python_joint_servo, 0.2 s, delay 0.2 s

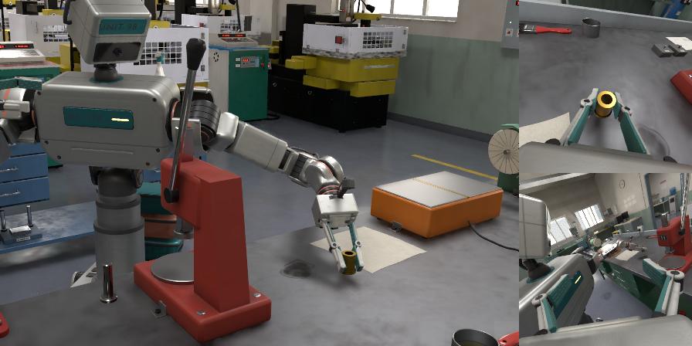R joints 61 24 -13 121 -86 93 -34, 377 -61 1236, -31 95 -10, 94 28 -19, 144. L joints 145 128 -124 114 -143 61 0, 472 746 905, 76 30 -57, 37 -93 0, 31. Torso joints 220. Camera 1763 729 1493, -95 -15 -28, -16 99 3
right.servo_j([1.072, 0.413, -0.220, 2.110, -1.496, 1.616, -0.587])
right.gripper.move(0.144)
left.servo_j([2.530, 2.230, -2.163, 1.998, -2.497, 1.073, -0.006])
left.gripper.move(0.031)
torso.move(0.220)

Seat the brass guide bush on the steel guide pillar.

right.servo_j([1.075, 0.413, -0.219, 2.109, -1.496, 1.617, -0.585])
left.servo_j([2.369, 2.031, -2.079, 2.300, -2.752, 1.489, 0.368])
left.gripper.move(0.000)
torso.move(0.219)
